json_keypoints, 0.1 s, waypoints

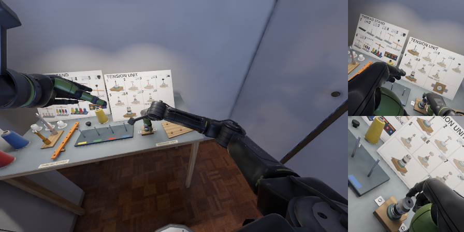R 601 -32 70, 16 4 -99, 96 25 16, 49, tips 15 3 124, 15 90 125, 7 44 74, -10 40 66, -21 39 59. L 464 104 349, 35 -66 -66, -87 -50 4, 96, tips 15 12 123, 21 -106 124, 4 -106 125, -13 -107 122, -28 -104 102. Camera 104 -26 522, 73 -24 -63, -31 -95 0
{"right": {"points": [582.5, -36.2, 188.7, 568.5, -40.4, 64.7, 634.4, -23.3, 75.9], "thumb": [15.1, 3.2, 124.2], "index": [14.9, 90.5, 125.5], "middle": [6.7, 43.9, 73.7], "ring": [-9.9, 40.1, 66.0], "little": [-21.5, 38.9, 59.2]}, "left": {"points": [422.5, 183.3, 428.8, 413.8, 75.0, 351.7, 514.3, 132.7, 346.6], "thumb": [15.0, 12.0, 123.1], "index": [21.1, -105.6, 124.2], "middle": [4.0, -106.2, 125.3], "ring": [-12.6, -106.9, 121.5], "little": [-28.2, -104.4, 102.2]}}

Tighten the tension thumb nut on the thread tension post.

{"right": {"points": [581.9, -39.7, 188.7, 566.8, -43.5, 64.8, 633.0, -26.5, 75.5], "thumb": [16.2, 2.8, 124.2], "index": [15.0, 90.4, 125.5], "middle": [6.7, 43.7, 73.0], "ring": [-10.0, 40.9, 64.8], "little": [-21.2, 38.9, 59.2]}, "left": {"points": [422.6, 183.5, 428.8, 414.0, 75.3, 351.5, 514.5, 132.9, 346.6]}}
